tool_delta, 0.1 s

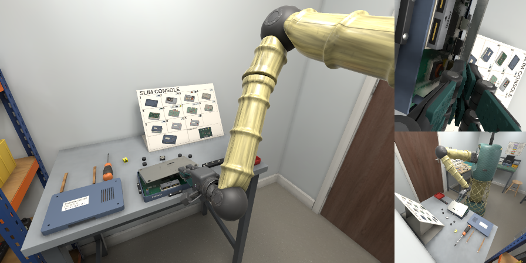R -33 404 509, -49 26 83, -12 -97 23, 1. Base. Camera 472, 0 44 90, 100 -1 0

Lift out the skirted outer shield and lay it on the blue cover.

R500499500500500500499 B500500500
